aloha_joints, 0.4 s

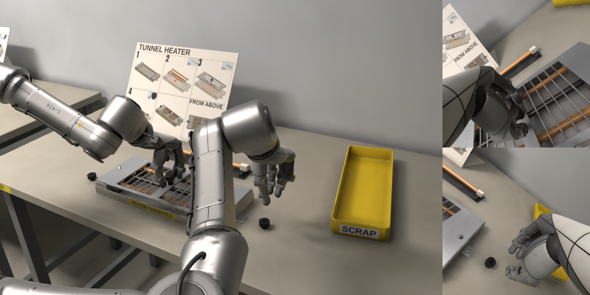R joints 39 92 -20 109 81 -73 33, 605 -522 99, 0 0 -100, 100 -5 0, 20, tips 16 32 134, 26 69 135, 7 69 136, -11 44 71. L joints 126 10 -104 83 89 -60 99, 630 -239 56, -1 0 -100, -100 5 1, 36, tips 14 -24 134, 25 -76 135, 7 -77 135, -11 -43 71. Torso joints 525. Base. Camera -92 -833 605, 76 46 -46, 49 -87 -6
[2.202, 0.176, -1.823, 1.452, 1.556, -1.049, 1.733, 0.34, 0.014, -0.024, 0.134, 0.025, -0.076, 0.135, 0.007, -0.077, 0.135, -0.011, -0.043, 0.071, 0.681, 1.610, -0.349, 1.896, 1.414, -1.276, 0.581, 0.20, 0.016, 0.032, 0.134, 0.026, 0.069, 0.135, 0.007, 0.069, 0.136, -0.011, 0.044, 0.071, 0.525, 0.000, 0.000, 0.000]

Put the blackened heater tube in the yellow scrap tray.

[2.196, 0.176, -1.829, 1.462, 1.543, -1.043, 1.747, 0.29, 0.015, -0.029, 0.134, 0.025, -0.072, 0.135, 0.007, -0.074, 0.135, -0.011, -0.043, 0.071, 0.681, 1.610, -0.349, 1.895, 1.414, -1.275, 0.581, 0.20, 0.016, 0.032, 0.135, 0.026, 0.069, 0.136, 0.007, 0.069, 0.135, -0.011, 0.044, 0.070, 0.525, 0.000, 0.000, 0.000]
